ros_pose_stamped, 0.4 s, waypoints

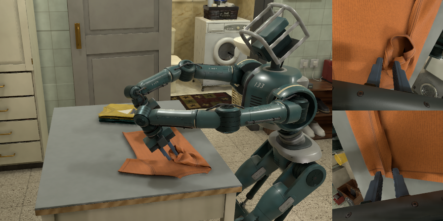R 508 -138 32, -57 -8 -82, 81 11 -58, 22. L 510 167 34, -53 -8 -84, -84 -11 54, 22. Base. Camera 780 1412 709, -18 -92 -36, -98 19 1
right_pose: {position: {x: 0.5080, y: -0.1378, z: 0.0315}, orientation: {x: -0.629, y: -0.717, z: 0.228, w: 0.198}}
right_gripper: {position: 0.0218}
left_pose: {position: {x: 0.5104, y: 0.1673, z: 0.0338}, orientation: {x: 0.724, y: -0.631, z: -0.180, w: 0.213}}
left_gripper: {position: 0.0218}
base: {forward: 0.0000, left: 0.0000, turn_left: 0.000}

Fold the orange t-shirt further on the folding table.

right_pose: {position: {x: 0.5340, y: -0.1342, z: 0.0386}, orientation: {x: -0.640, y: -0.728, z: 0.186, w: 0.161}}
right_gripper: {position: 0.0248}
left_pose: {position: {x: 0.5359, y: 0.1712, z: 0.0409}, orientation: {x: 0.737, y: -0.643, z: -0.132, w: 0.162}}
left_gripper: {position: 0.0248}
base: {forward: 0.0000, left: 0.0001, turn_left: 0.000}
